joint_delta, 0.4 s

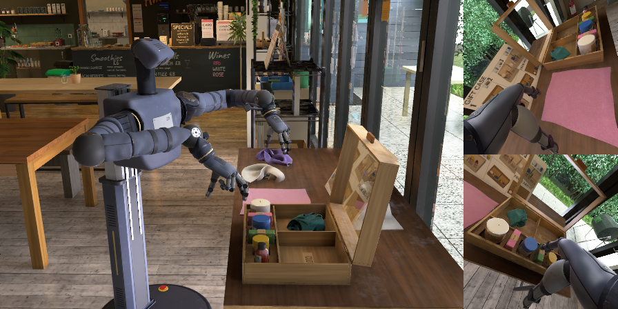R joints 103 64 -100 128 65 -64 55, 484 -207 183, 0 0 -100, 97 26 0, 96, tips 15 -12 123, 24 104 125, 6 107 125, -10 40 67, -21 39 60. L joints 57 83 -49 123 84 -63 12, 459 313 193, 0 0 -100, -89 46 0, 96, tips 15 12 123, 24 -106 124, 6 -106 126, -10 -40 66, -21 -39 59. Torso joints 679. Base. Camera 1104 -1424 743, -42 86 -30, 90 44 -2

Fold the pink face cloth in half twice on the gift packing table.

R500501500501500500500500t500500500i501501499m500500500r500500500l500500500 L500500500501500500501500t500500500i500500500m500500500r500500500l500500500 B500500631
